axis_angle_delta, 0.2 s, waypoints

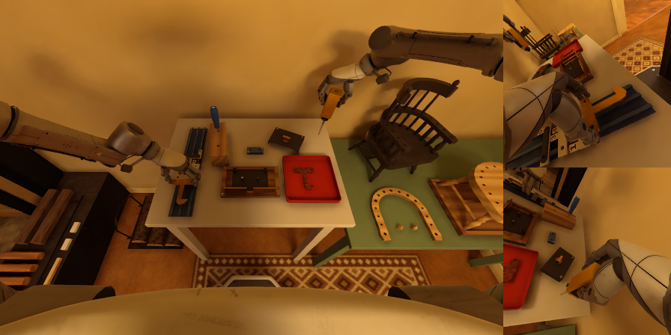R 739 -290 223, 4 -2 -100, 43 90 0, 36, tips 14 23 134, 24 75 136, 7 75 135, -11 75 131. L 505 255 50, -10 -1 -99, -3 100 -1, 77, tips 11 -3 134, 26 -95 136, 6 -97 135, -11 -46 60. Base. Head 0 55. Camera 130 0 681, 57 0 -82, 0 -100 0

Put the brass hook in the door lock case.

right position: 0.0 0.0 0.1; rotation: 0.78 -0.63 0.03 0.1; gripper: 2.1; thumb: 0.6 3.9 -1.4; index: -0.2 -2.3 -0.8; middle: -0.1 -1.2 -0.4; ring: 0.0 -0.5 -0.1
left position: 0.2 -1.1 0.5; gripper: 6.3; thumb: 0.1 -2.3 0.0; index: -0.1 1.0 0.0; middle: 0.0 1.2 -0.1; ring: -0.1 0.0 0.0
base: 0.0 0.0 0.0
